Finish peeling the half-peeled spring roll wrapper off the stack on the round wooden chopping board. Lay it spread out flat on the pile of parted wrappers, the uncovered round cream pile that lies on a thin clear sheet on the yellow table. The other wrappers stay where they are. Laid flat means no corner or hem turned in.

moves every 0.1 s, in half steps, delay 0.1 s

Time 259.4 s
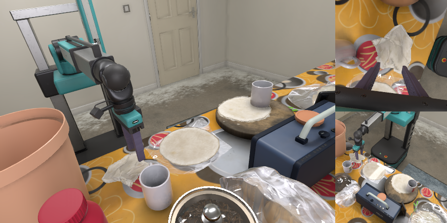C530 R463609379500600500446500584066e449539399

R505504503500522500500
R505504503500518500500
R505502503500516500500
R507502502500514500500
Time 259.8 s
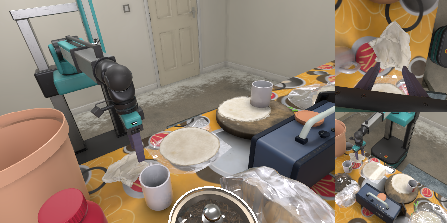C530 R464609379500600500458500591066e450539400

R506504500500512500500
R504504501500508500500
R502504501
R503504503
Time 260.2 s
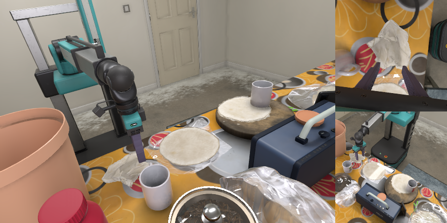C530 R465610380500600500467500594066e451540400

R502504501
R502512499
R500522500500500500503
R500528500
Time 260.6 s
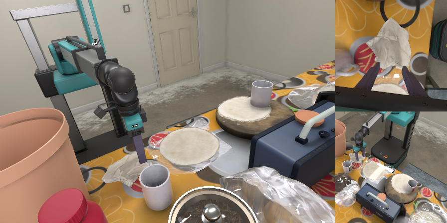C530 R465612380500600500467500594066e451541400

R500526500500500500505
R500524500
R500520500
hold
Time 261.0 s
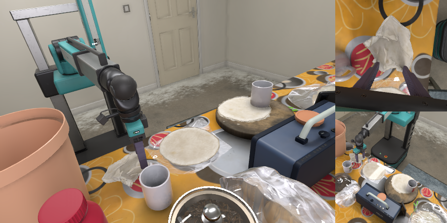C530 R465618380500600500467500594071e451546400

R500502500
hold
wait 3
R500504500
R500508500
